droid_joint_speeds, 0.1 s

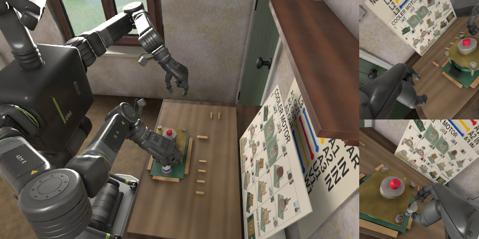R joints 106 33 -107 130 54 -84 107, 408 -85 99, 3 1 -100, 100 -8 2, 35, tips 15 21 124, 24 71 126, 6 72 125, -10 41 65, -22 40 58. L joints 108 66 -96 132 70 -70 57, 407 204 165, 0 0 -100, -97 25 0, 28, tips 14 -17 124, 15 -77 125, 6 -43 74, -10 -40 66, -22 -39 60. Torso joints 289. Base. Camera 546 -530 744, -13 70 -70, 99 15 -3

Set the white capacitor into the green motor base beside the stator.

[0.01, 0.02, 0.01, 0.00, 0.01, 0.01, -0.02, 0.64, 0.000, 0.000, 0.000, 0.000, 0.000, 0.000, 0.000, 0.000, 0.000, 0.000, 0.000, 0.000, 0.002, -0.005, 0.011, 0.00, 0.00, 0.00, 0.00, 0.00, 0.00, 0.00, 0.70, 0.000, 0.000, 0.000, 0.000, 0.000, 0.000, 0.000, 0.000, 0.000, 0.000, 0.000, 0.000, 0.000, 0.000, 0.000, -0.001, 0.000, 0.000, 0.00]
